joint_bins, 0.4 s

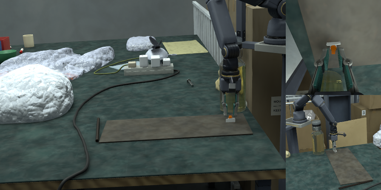R joints 30 61 36 116 -78 32 -155, 467 4 39, 0 -1 -100, 65 -76 1, 21. Camera 1756 906 581, -66 -70 -28, -71 70 -6

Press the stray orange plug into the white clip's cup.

129 127 128 129 128 128 128 0
